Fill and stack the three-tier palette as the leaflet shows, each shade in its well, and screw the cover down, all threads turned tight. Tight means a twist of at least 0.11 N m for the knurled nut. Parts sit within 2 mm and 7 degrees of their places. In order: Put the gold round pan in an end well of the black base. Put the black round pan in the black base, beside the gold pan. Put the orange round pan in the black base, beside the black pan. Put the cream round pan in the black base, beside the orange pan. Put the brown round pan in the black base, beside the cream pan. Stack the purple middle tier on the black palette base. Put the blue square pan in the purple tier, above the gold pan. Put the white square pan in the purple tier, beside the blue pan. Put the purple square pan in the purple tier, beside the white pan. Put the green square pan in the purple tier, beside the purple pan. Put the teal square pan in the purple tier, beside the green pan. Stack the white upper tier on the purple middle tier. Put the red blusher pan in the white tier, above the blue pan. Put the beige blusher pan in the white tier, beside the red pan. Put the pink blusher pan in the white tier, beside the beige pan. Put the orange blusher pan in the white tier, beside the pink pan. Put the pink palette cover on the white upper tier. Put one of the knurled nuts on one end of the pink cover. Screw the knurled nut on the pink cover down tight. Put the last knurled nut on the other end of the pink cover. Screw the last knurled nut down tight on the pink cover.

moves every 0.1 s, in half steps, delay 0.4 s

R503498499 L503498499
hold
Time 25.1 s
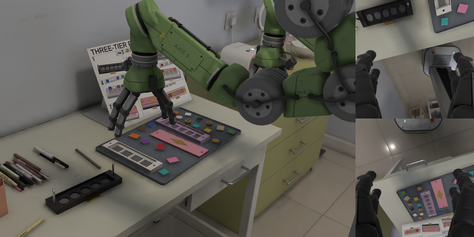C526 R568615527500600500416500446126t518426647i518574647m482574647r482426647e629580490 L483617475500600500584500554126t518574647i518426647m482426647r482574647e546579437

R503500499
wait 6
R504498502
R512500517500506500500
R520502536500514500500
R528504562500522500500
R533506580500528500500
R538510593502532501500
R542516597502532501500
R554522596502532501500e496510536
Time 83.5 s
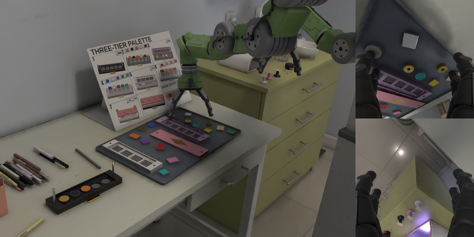C526 R604630630500600500400500498126t518426647i518574647m482574647r482426647e639586564 L521667599510597480600491502126t518574647i518424646m482426647r482574647e544580545

L519500507
L511500501i500507502
L505500498i500507503
hold
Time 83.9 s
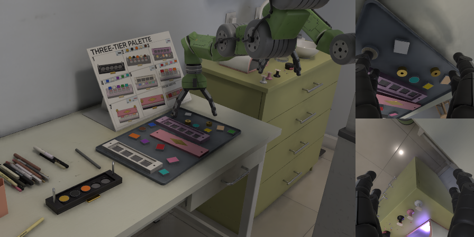C526 R604630630500600500400500498126t518426647i518574647m482574647r482426647e639587564 L525667602509598480600491502126t518574647i518422645m482426647r482574647e546581546

hold
Li500506502
L502500496t500497500i500506501m500503500r500497500
L500486496499498497500t500492500i500510501m500508500r500492500
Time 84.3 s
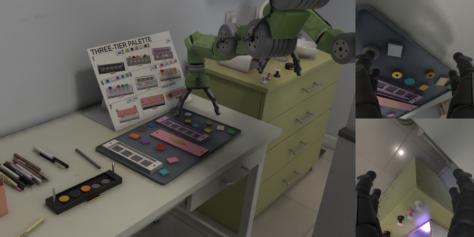C526 R604630630500600500400500498126t518426647i518574647m482574647r482426647e639586564 L527667603509598480600491502126t518574647i518425646m482426647r482574647e547581547

L498472495501496498500t500488500i500513500m500511500r500489500
L485470495502486501500t500490500i500511500m500510500r500489500
L474480494503474504500t500492499i500510499m500510499r500490499
L466490493504468506500t500495500i500511500m500510500r500490500
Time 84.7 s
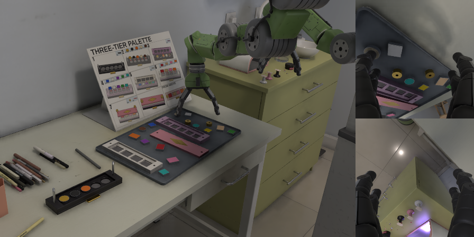C526 R604630630500600500400500498126t518426647i518574647m482574647r482426647e639586564 L527667603509598480600491502126t518572647i518428647m482428647r482572647e547581547

L461498493505466509500t500495500i500511500m500510500r500489500
L459500494505464509500t500494500i500512499m500511500r500488500
L460498496505464509500t500493500i500511495m500511498r500489497
L462498495503468508500t500492500i500512490m500511494r500489492
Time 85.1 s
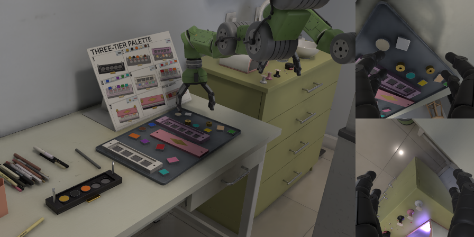C526 R604630630500600500400500498126t518426647i518574647m482574647r482426647e639586564 L523662603510598483599492515099t518559646i518443647m482442647r482557647e546580545

L469500494501474507500t500492500i500513485m500512487r500487485
L478498496502480505500t500491496i500511489m500512486r500488487
L484498497502486505500t500491493i500510494m500511490r500490492
L492500498501492503500t500491489i500508498m500510495r500491497
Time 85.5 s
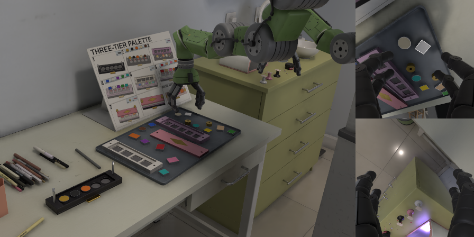C526 R604630630500600500400500498126t518426647i518574647m482574647r482426647e639586564 L515662602508599488592497540077t518551647i518458644m482455646r482543645e543580543

Lt500488487m500508498r500494499
L501498498t500490491r500496499
Lt500492496m500502500r500498500
Lt500494499
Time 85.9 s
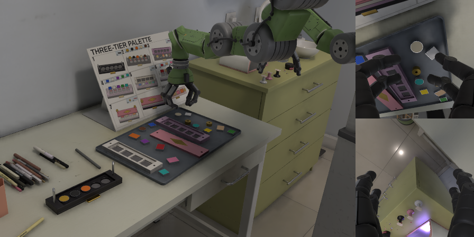C526 R604630630500600500400500498126t518426647i518574647m482574647r482426647e639586564 L510662602506599490586500551051t518539641i518472631m482471631r482529631e541579542

Lt500501502i500501500
Lt500499500
L504506497t500497499
L505520498
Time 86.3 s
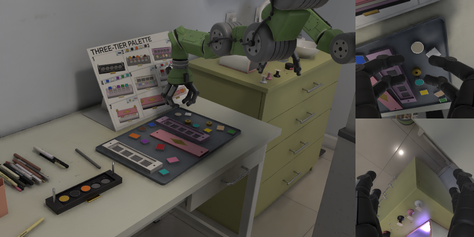C526 R604630630500600500400500498126t518426647i518574647m482574647r482426647e639586564 L510662602506599490585500552034t518527631i518477631m482477630r482524631e541579542

L505530498
L505534498
L505532498500502500500
L505528498
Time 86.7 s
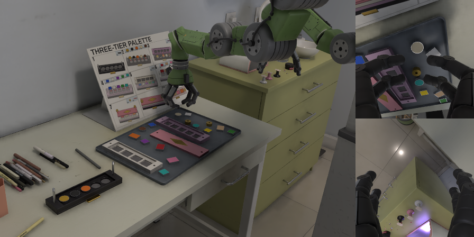C526 R604630630500600500400500498126t518426647i518574647m482574647r482426647e639586564 L510663602506599490585500552031t518524631i518477631m482477630r482523631e541579542

L501520498
L501514498
L501506498
L502502496
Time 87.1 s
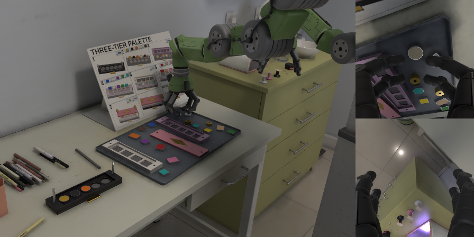C526 R604630630500600500400500498126t518426647i518574647m482574647r482426647e639586564 L511670602507599489586500551029t518523630i518477631m482477630r482523631e540581544

hold
hold
Lt500498500i500503500m500503500r500497500
Lt500496500i500505500m500505500r500495500
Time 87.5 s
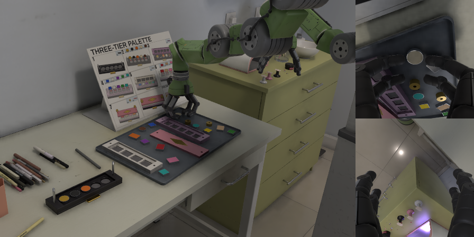C526 R604630630500600500400500498126t518426647i518574647m482574647r482426647e639586564 L511673602506599489586500551029t518523630i518477631m482477630r482523631e540581545

Li500505500m500505500r500495500
Lt500497500i500505500m500505500r500495500
Lt500497500m500504500r500496500
Lt500501500i500502499m500501499r500499499
L501494498t500500499i500503498m500501499r500498499
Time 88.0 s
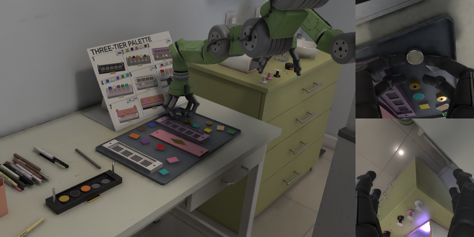C526 R604630630500600500400500498126t518426647i518574647m482574647r482426647e639586564 L511673602506599489586500551023t518520630i518481631m482480630r482520631e540582545

L501478498t500498499i500505498m500503499r500497499
L500454496r500497499e506496487
L496432489500504500500e508498477
L487424472500512500500
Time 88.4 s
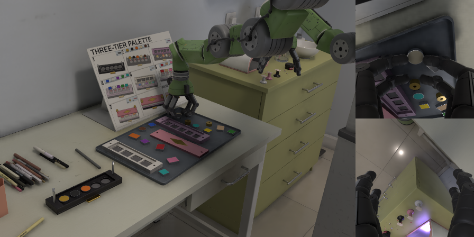C526 R604630630500600500400500498126t518426647i518574647m482574647r482426647e639586564 L511673602506599490586500551020t518519631i518483631m482484630r482516630e540582545

L473442441500522500500
L457468413498528499500
L449486398498530499500
L447492397498530499500
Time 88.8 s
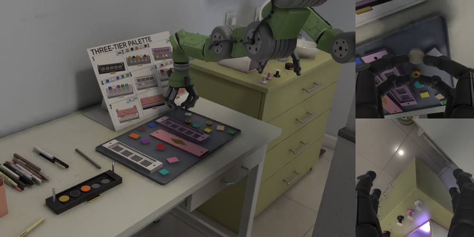C526 R604630630500600500400500498126t518426647i518574647m482574647r482426647e639586564 L511663601506599490587500549020t518520631i518484630m482486629r482513629e541581542

L448494396497532501500
L448494396497532501500
L449494396497530501500
L449494398498530499500
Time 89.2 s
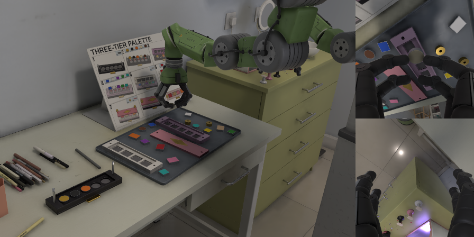C526 R604630630500600500400500498126t518426647i518574647m482574647r482426647e639586563 L502656584504599489595500532020t518520631i518484630m482487629r482513629e543585529

L449494398498532499500
L449496398497532501500
L449494398497532501500
L448494400499532502500e498518466
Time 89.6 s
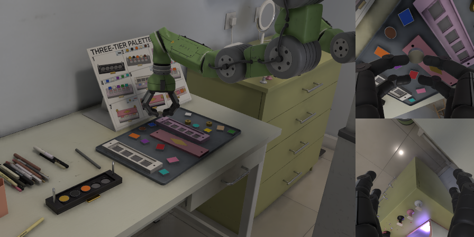C526 R604630630500600500400500498126t518426647i518574647m482574647r482426647e639586564 L491655563501599489600500510020t518520631i518484630m482487629r482513629e544589516

Re499502502 L448492400499530502500e495520469
L449494398497530501500
L448492400497532501500
L448494400500532500500
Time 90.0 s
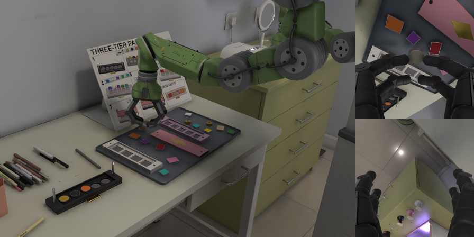C526 R604630630500600500400500498126t518426647i518574647m482574647r482426647e639586564 L478654539498599489599500484020t518520631i518484630m482487629r482513629e544592505

L448494400500532500500
L448492400499532502500
L448492400497532501500
L449494398497532501500
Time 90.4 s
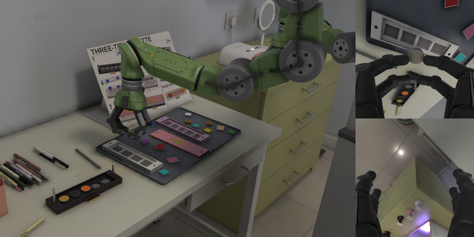C526 R604630630500600500400500498126t518426647i518574647m482574647r482426647e639586564 L468653521496599489593500464020t518520631i518484630m482487629r482513629e543595500

L449498401499532502500
L453508407499530502500
L467532434499518502500
L483554461
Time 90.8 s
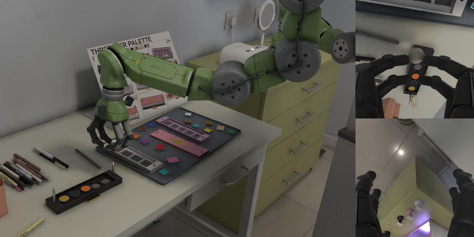C526 R604630630500600500400500498126t518426647i518574647m482574647r482426647e639586564 L455652497494599490581500442020t518520631i518484630m482487629r482513629e536595493

L494554484499502502500
L499540497
L501520503
hold
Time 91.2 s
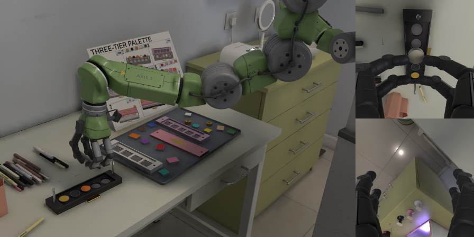C526 R604630629500600500400500498126t518426647i518574647m482574647r482426647e639586564 L448657483492599492572500431020t518520631i518484630m482487629r482513629e531595489

hold
L504500500
hold
L502502501
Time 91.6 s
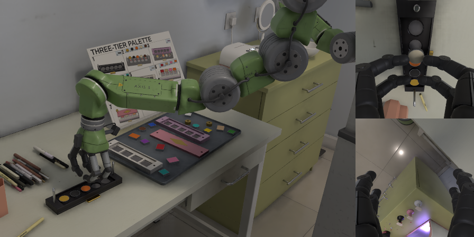C526 R604630630500600500400500498126t518426647i518574647m482574647r482426647e639586564 L447664482492599491572500430019t518519631i518484630m482487629r482513629e530597489

L502512501
L504522502
L504526502
L503524504497498501500
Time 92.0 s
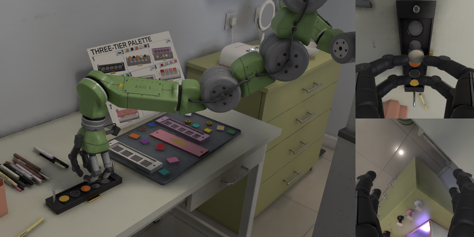C526 R604630630500600500400500498126t518426647i518574647m482574647r482426647e639586564 L447664482491599491572500430019t518519631i518484630m482487629r482513629e530597489

L502520501
L502514501
hold
hold
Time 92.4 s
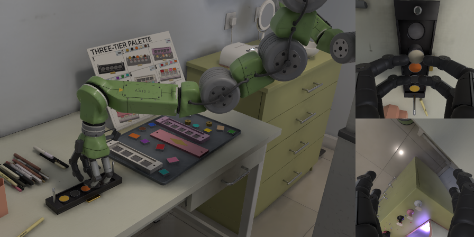C526 R604630630500600500400500498126t518426647i518574647m482574647r482426647e639586564 L448670482492599491572500431019t518519631i518484630m482487629r482513629e529598489

hold
hold
hold
L504500502
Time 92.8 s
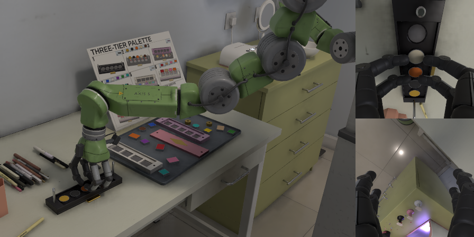C526 R604630630500600500400500498126t518426647i518574647m482574647r482426647e639586564 L447672483491599490573499431019t518519631i518484630m482487629r482513629e529599489

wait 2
L504500502i500503499
Lt500499499i500501500
Lt500501500i500499500
Lm500499500r500501500
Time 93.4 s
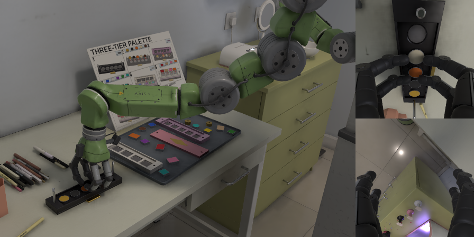C526 R604630630500600500400500498126t518426647i518574647m482574647r482426647e639586564 L448672483491599490573499431019t518519631i518484630m482487629r482513629e529599489

Lt500502500i500498500m500498500r500502500
Lt500503500i500497500m500497500r500503500
Lt500504500i500496500m500497500r500503500
Li500496501
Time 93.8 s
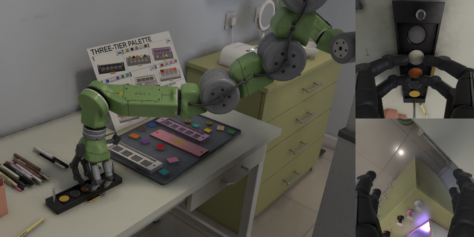C526 R604630630500600500400500498126t518426647i518574647m482574647r482426647e639586564 L448672483491599490573500431020t518520631i518484630m482487629r482513629e530599489

Lt500503501i500496501
hold
Li500497502
L503488499i500497502
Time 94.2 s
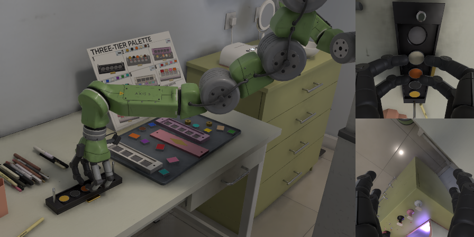C526 R604630630500600500400500498126t518426647i518574647m482574647r482426647e639586564 L448672483492599490573499431023t518522630i518482629m482484629r482516629e530599489

L503468499
L501442498t500500501m500498500r500502500
L501420498502498501500t500497500i500500499m500497501r500503501
L508418515500488500500i500501499r500503501
L518430542501474498500m500498501
L527456570501466498500
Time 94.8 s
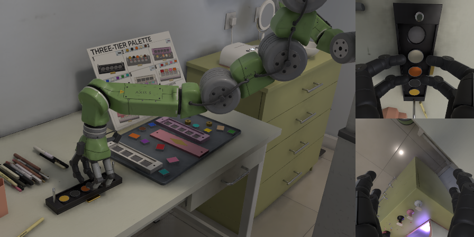C526 R604630630500600500400500498126t518426647i518574647m482574647r482426647e639586564 L448668483491599490572500431030t518524631i518478631m482483629r482517629e531598489

L531480585501464498500
L536498592501462498500t500499500
L535502594500462500500
L534502596500462500500
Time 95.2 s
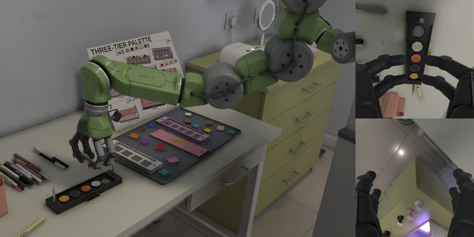C526 R604630629500600500400500498126t518426647i518574647m482574647r482426647e639586564 L450654487492599490578500438027t518522631i518479631m482480630r482520630e532595491

L535500594501462498500
L535500594503464499500
L535500594502464501500
L534502596502462501500
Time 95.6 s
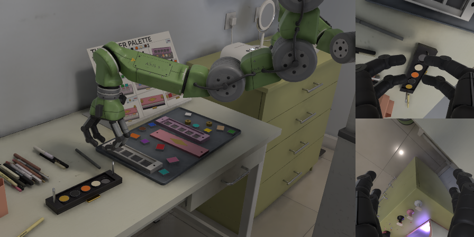C526 R604630630500600500400500498126t518426647i518574647m482574647r482426647e639586564 L456652505495599488592500461026t518521631i518479630m482480630r482520630e535593496

L536502597502462501500
L536502597503462499500
L534500596503464499500
L535500594500464500500
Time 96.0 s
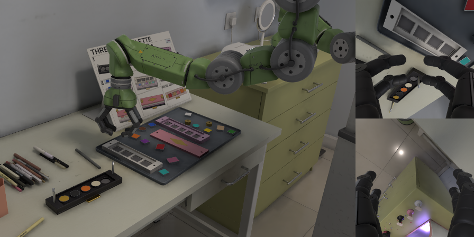C526 R604630630500600500400500498126t518426647i518574647m482574647r482426647e639586564 L464653528498599487600500490025t518520631i518479630m482480630r482520630e536589505

L537502595500462500500
L533508589502466501500
L527516579503472499500
L520522556503482499500
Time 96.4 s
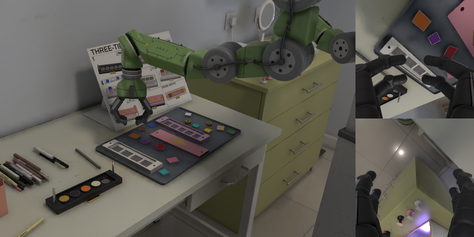C526 R604630630500600500400500498126t518426647i518574647m482574647r482426647e639586564 L472653548502599487599500517025t518520631i518479630m482480630r482520630e534585514

L511528532
L505524509
L502510501
hold
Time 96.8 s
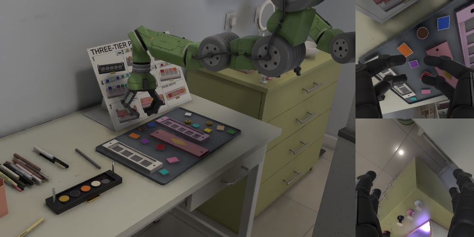C526 R604630630500600500400500498126t518426647i518574647m482574647r482426647e639586564 L478656566505599488592500539025t518520631i518479630m482480630r482520630e531582523

hold
hold
hold
hold
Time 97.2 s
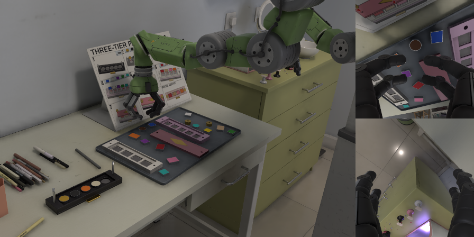C526 R604630630500600500400500498126t518426647i518574647m482574647r482426647e639586563 L479660569505599488591500540025t518520631i518479630m482480630r482520630e531583524

L500500496
hold
L501498498
hold
hold
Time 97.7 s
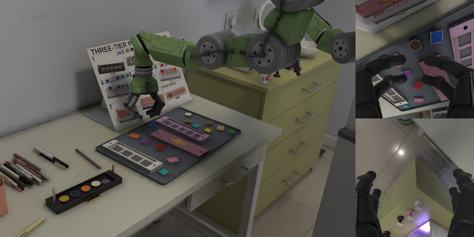C526 R604630630500600500400500498126t518426647i518574647m482574647r482426647e639586564 L479660569505599489592500540025t518520631i518479630m482480630r482520630e531583524

L503506499500492500500t500502500i500498500m500497500r500503500
L505514498499486502500
L507518499499482502500t500502500
L507520499500482500500
L503528499
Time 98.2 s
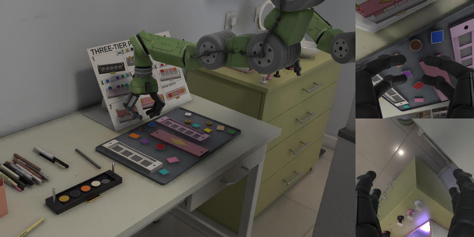C526 R604630630500600500400500498126t518426647i518574647m482574647r482426647e639586564 L479660569505599489591500541025t518521631i518479630m482480630r482520630e531583524

L501538498
L501536498
L501530498
L501520498
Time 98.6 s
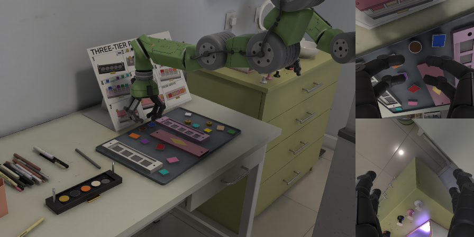C526 R604630630500600500400500498126t518426647i518574647m482574647r482426647e639586564 L480664569506599489586500552029t518523631i518477631m482477630r482523630e530584525

L503514499
L503506499
hold
hold
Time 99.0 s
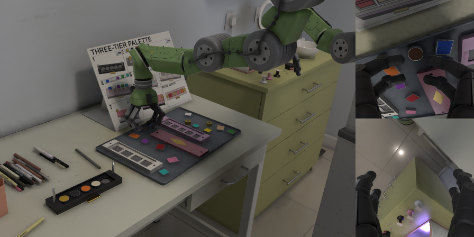C526 R604630630500600500400500498126t518426647i518574647m482574647r482426647e639586564 L479672569507599489586500552029t518523631i518477631m482477630r482523630e529585526

Lt500496500i500503500m500503500r500498500
Lt500494500i500505500m500505500r500495500
Li500505500
Lt500497500i500505500m500505500r500495500
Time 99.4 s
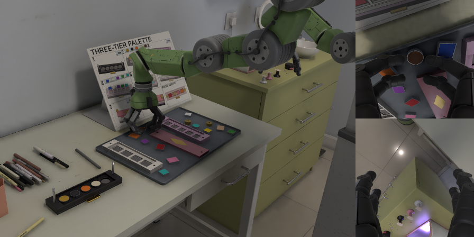C526 R604630630500600500400500498126t518426647i518574647m482574647r482426647e639586564 L480673569506599489586500552029t518523631i518477631m482477630r482523630e529586526

Lt500503500i500501500m500501500r500500501
L501500498t500501499i500503499m500502499r500498499
L501498498
L501478498t500498499i500504499m500503499r500497499
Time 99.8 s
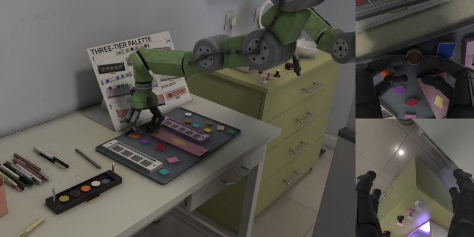C526 R604630630500600500400500498126t518426647i518574647m482574647r482426647e639586564 L480673569506599489586500552020t518517631i518481631m482482630r482518630e529586526

L501458498
L499436493502506501500t500497499
L497428483500514500500r500499500
L489440457500524500500m500501500r500499500
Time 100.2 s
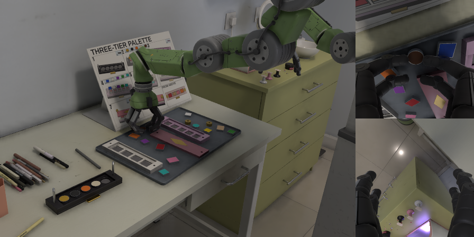C526 R604630630500600500400500498126t518426647i518574647m482574647r482426647e639586564 L480672569506599489586500552020t518519630i518483630m482484630r482516630e529586525

L481460433498532499500i500504498
L477480418498536499500
L476488416498538499500
L477494414498540499500
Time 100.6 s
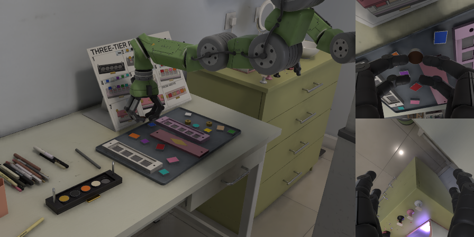C526 R604630630500600500400500498126t518426647i518574647m482574647r482426647e639586564 L479660567505599490589501546019t518519631i518483631m482485629r482515629e532583523

L476492416498538499500
L476492416498538499500
L475492417500538500500
L475494417500538500500
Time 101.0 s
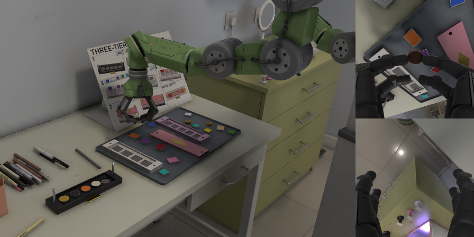C526 R604630630500600500400500498126t518426647i518574647m482574647r482426647e639586564 L474656550502599488598500521019t518519631i518483631m482486629r482514629e535585514

L475492417497538501500
L475492417497538501500
L477492418500538500500
L476492420500538500500
